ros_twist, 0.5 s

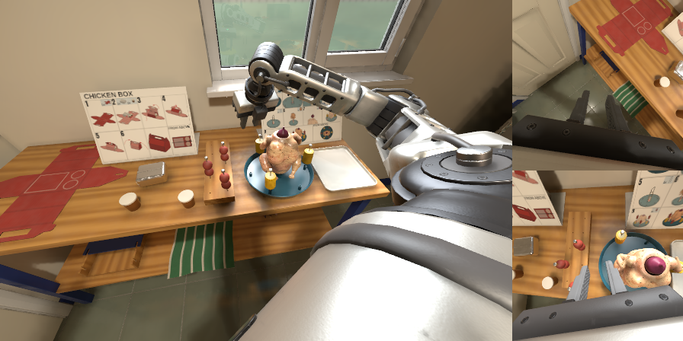R 500 -355 264, 45 -11 -88, -26 -97 -1, 30. L 466 371 284, 50 7 -86, 14 -99 0, 30. Base. Head -40 45. Camera 103 -52 552, 54 -45 -71, -64 -77 0

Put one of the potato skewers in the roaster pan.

right_twist: {linear: {x: 0.155, y: 0.078, z: -0.088}, angular: {x: 0.05, y: 0.14, z: -0.58}}
right_gripper: {position: 0.030}
left_twist: {linear: {x: 0.000, y: 0.000, z: 0.000}, angular: {x: 0.00, y: 0.00, z: 0.00}}
left_gripper: {position: 0.030}
cmd_vel: {linear: {x: 0.000, y: 0.000}, angular: {z: 0.000}}
head: {pan: 0.00, tilt: 0.00}
